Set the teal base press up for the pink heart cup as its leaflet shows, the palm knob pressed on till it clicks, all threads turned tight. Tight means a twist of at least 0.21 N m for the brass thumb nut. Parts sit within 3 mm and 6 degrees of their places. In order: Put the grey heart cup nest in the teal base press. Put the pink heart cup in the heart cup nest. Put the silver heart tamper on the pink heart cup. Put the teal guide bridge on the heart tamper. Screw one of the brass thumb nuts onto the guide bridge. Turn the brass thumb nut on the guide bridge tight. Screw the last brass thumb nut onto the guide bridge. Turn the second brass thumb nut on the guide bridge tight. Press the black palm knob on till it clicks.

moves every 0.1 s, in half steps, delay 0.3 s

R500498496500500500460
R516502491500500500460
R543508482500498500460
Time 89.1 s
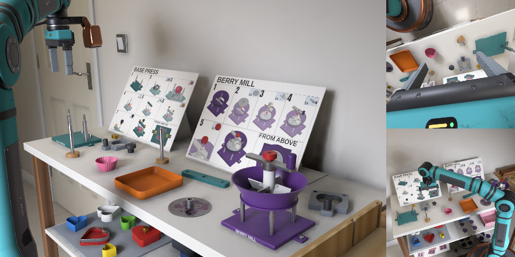C515 R394538565500600500437500578110

R581516468500498500474
R614526455
R638532444500496500500
R649534437
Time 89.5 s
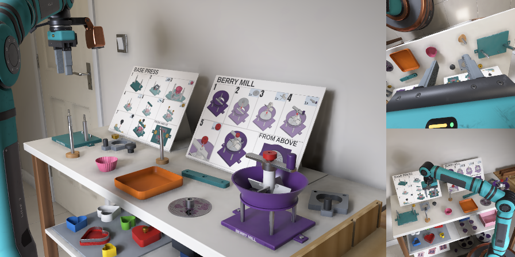C515 R398539564500600500437500578050

R653536433502496498500
R655536433502496498500
R653536429500496498500
R653536429500496498500
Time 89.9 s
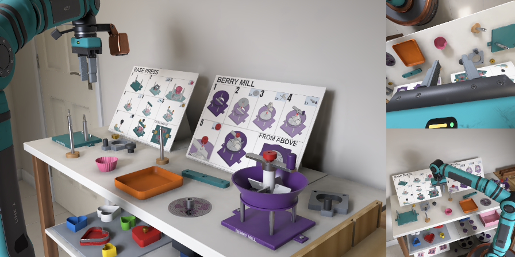C515 R420544556499600500436499577050

R653538427500496498500
R653538425500496498500
R653538425500496498500
R651536423500496496500
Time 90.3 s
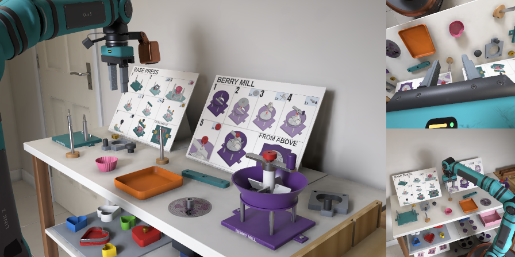C515 R445550545499600500434499575050

R649536421500496496500
R648536419500496496500
R648538417498496498500
R648538415498496498500
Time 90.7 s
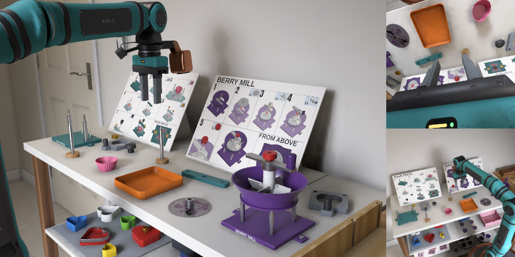C515 R469557533499600501432499574050

R646538415498496498500
R644538411500496498500
R644538411500496498500
R644538409500496498500
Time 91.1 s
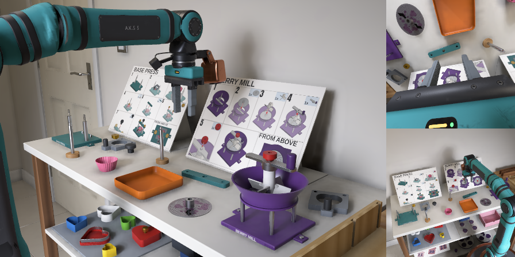C515 R494563520499600500431499572050

R642538409498494498500
R642538407
R640538406498496498500
R640538404500496498500
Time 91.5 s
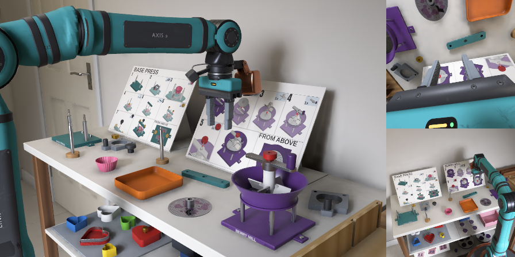C515 R517570506499600501429498571050

R638538402500496498500
R636538402498496498500
R636540402498496498500
R634542400498496498500
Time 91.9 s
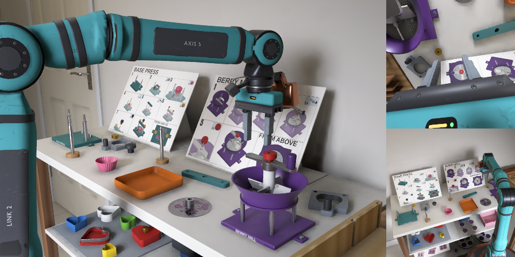C515 R540576491499600501427499569050

R624554404500496498500
R608568415500496498500
R579576436
R548574460498498498500
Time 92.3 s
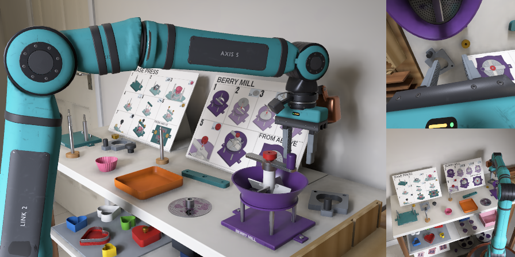C515 R562583475499600501426499567050

R523556481
R508532494
R502512498
hold
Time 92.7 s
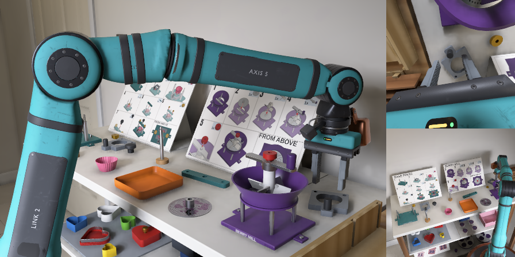C515 R575595465499600501425499566050

hold
hold
hold
hold
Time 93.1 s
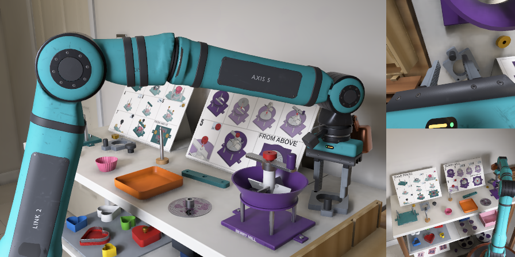C515 R575598464500600500425500566050

R496496500
R496494500
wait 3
R494514504
R492530506500500500484
R492540506
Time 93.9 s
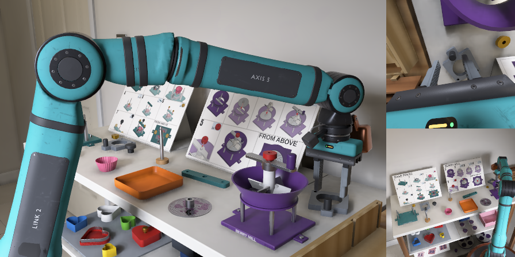C515 R575598464500600500425500566050

R494538504
R496524500
R496512500
hold
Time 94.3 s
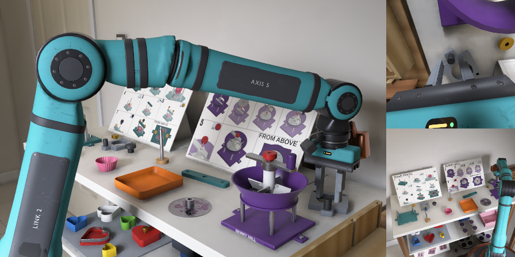C515 R575603465500600500425500566034

hold
R498498500500500498466
hold
hold
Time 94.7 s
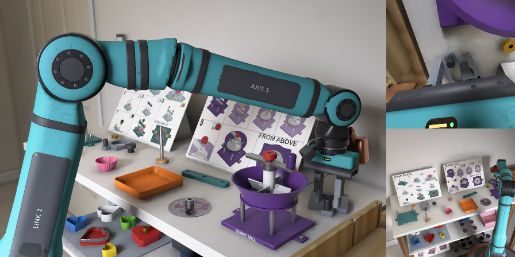C515 R574605465500600500425500566034

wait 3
R498464500
R498428500
R498380500500500500500
R494350502
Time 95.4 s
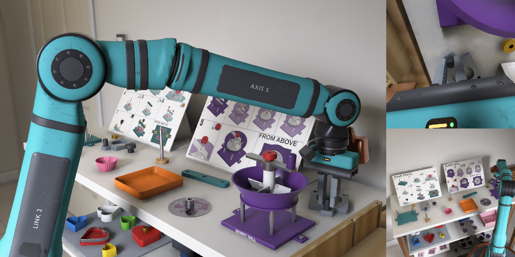C515 R574606465500600500425500566017

R484336511
R465340524500502500500
R434368549500504500500
R405402572500506500500
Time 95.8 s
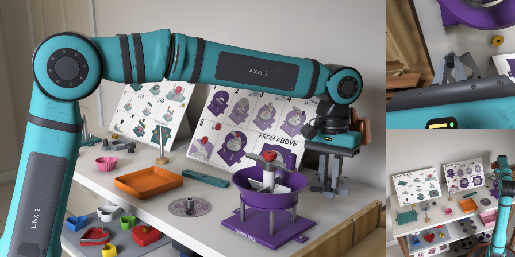C515 R575590465500600500425500566017

R378438592500508500500
R362466600500508500500
R357482607502510500500
R355490609502510500500
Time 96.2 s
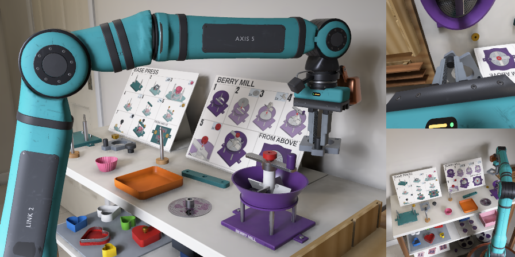C515 R566568471500600500426500567017

R353492609502510502500
R353494609502508502500
R353494609502508502500
R353494609502510500500
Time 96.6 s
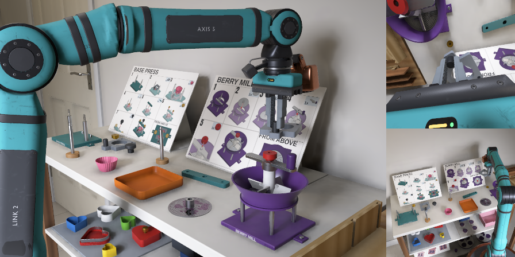C515 R544564488501600499430501571017

R353494609502510500500
R353492609502510500500
R353494611502510502500
R353494611502510502500
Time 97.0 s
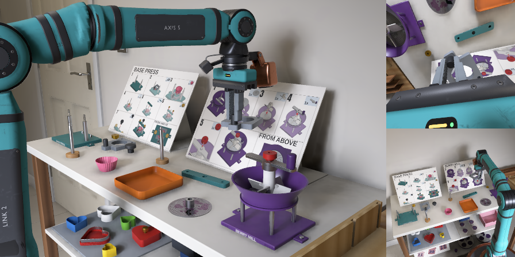C515 R521563506500600499433501574017

R353494611502510502500
R353494609502510502500
R353494609502510502500
R353494609502510502500
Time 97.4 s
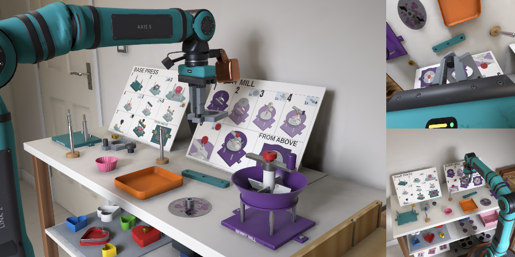C515 R497562524501600500438501578017

R353494609500510502500
R353494609500508502500
R353494609500508502500
R353494609502510502500
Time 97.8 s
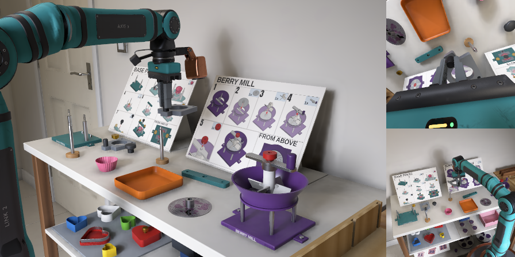C515 R473561542500600500442501582017

R353494609502510500500
R355494609502510500500
R355494611502510502500
R355494611502510502500
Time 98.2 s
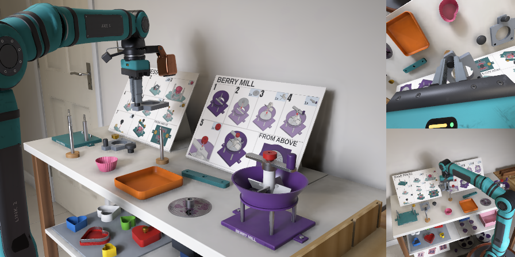C515 R450560560500600499446501584017

R353494609502510502500
R353494609502510502500
R353494609500508502500
R353494609500508502500
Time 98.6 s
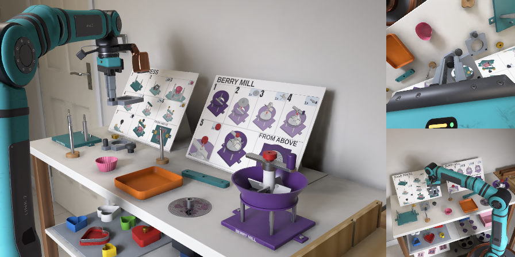C515 R426560578501600499451501587017

R355496611500510502500
R355500609502510502500
R363518602502510502500
R374544594502508500500
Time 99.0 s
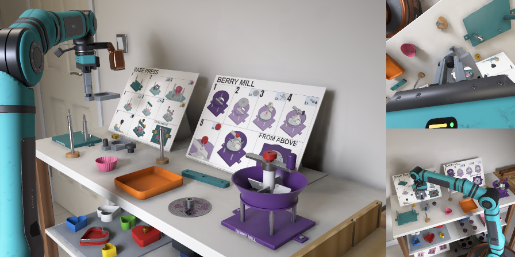C515 R402559596500600499456501590017

R403584572
R432620549500504502500
R463644526
R484650511
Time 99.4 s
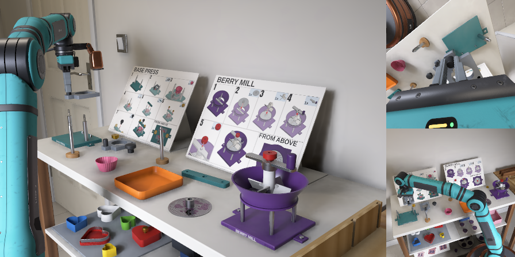C515 R380561613500600500460500592017

R496630502
R500602500
R502560498
hold
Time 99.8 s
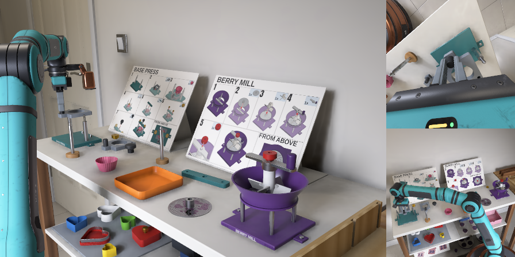C515 R371582620499600499462500592017

R500508498
hold
hold
hold
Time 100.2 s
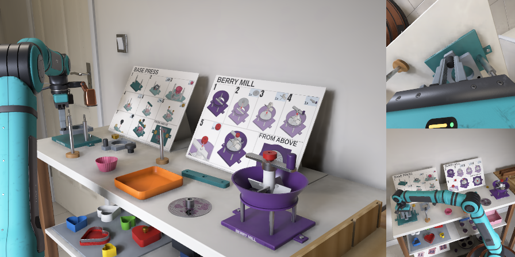C515 R371596620499600499462500592017

hold
hold
R502496494
hold
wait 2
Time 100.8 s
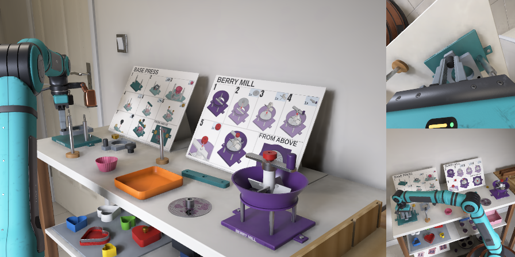C515 R371596620499600500462500592017

hold
R500498496502500498500
R500502496
R500506496
R500508496
R500510496
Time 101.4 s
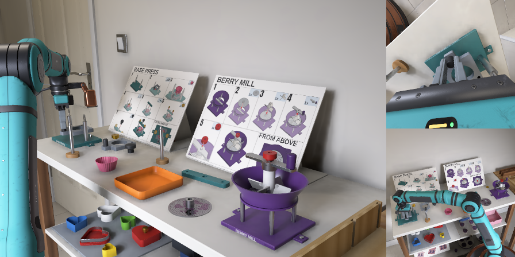C515 R371596620499600500462500593017

R500510496
R500510498
R500510498
R500510498
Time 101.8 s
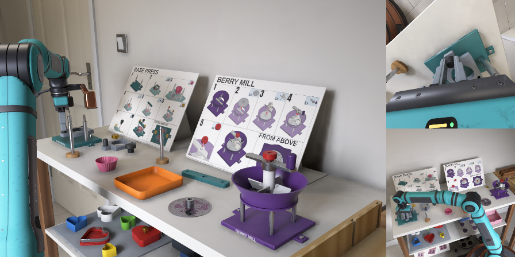C515 R371598619500600500462500592017

R500510498
R500508498
hold
hold
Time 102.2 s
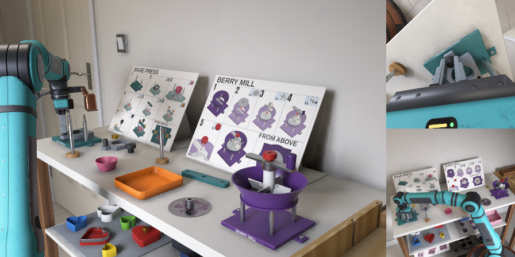C515 R371600619500600500462500593017

hold
hold
R500498498500500498513
hold
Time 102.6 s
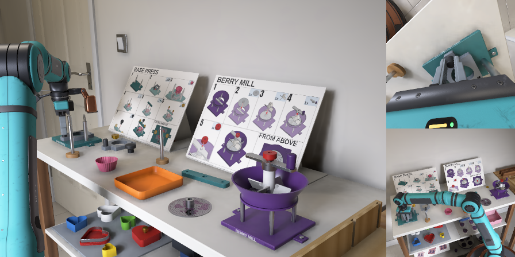C515 R371602619500600500462500593017

hold
hold
R500482496
R500458494
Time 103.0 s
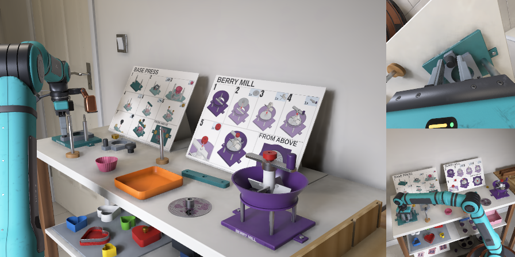C515 R371602619501600500462500593030

R495436478502498500540
R490426454502494500540
R484434421502490500540
R479454385500486500540
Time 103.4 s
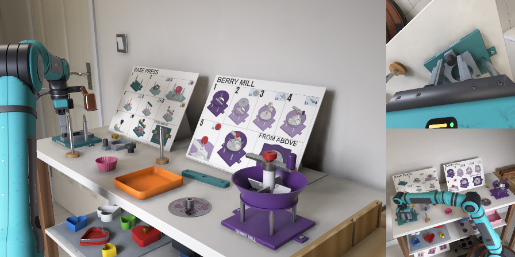C515 R371599619501600500462500593030

R482478359500484500523
R489496344500482500500
R501506340500480500500
R515510341498480500500
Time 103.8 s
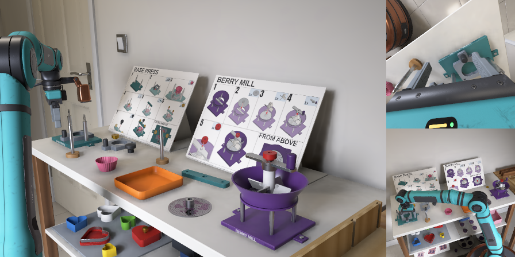C515 R369590606501600501457500590095

R537512344498480500500
R557512351498480502500
R582512364500480500500
R601512379500482500500
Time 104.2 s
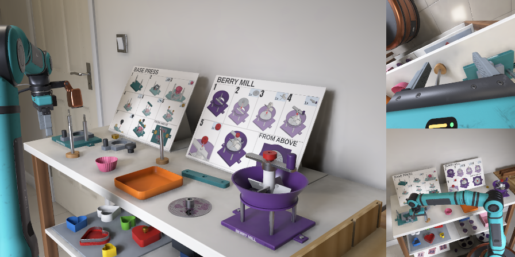C515 R369591581501600501447500585095

R620512398500482500500
R632512418500480500500
R643512435500480500500
R650512451500480498500
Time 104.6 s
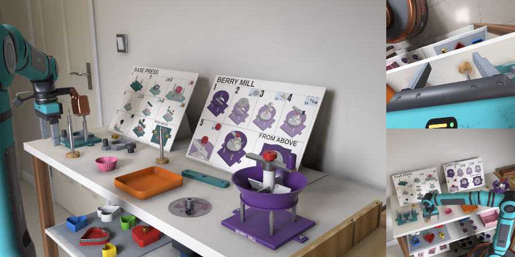C515 R383593559500600501438499579095

R651512465500482498500
R645512477500482498500
R624516486500486498500
R592520494500490498500
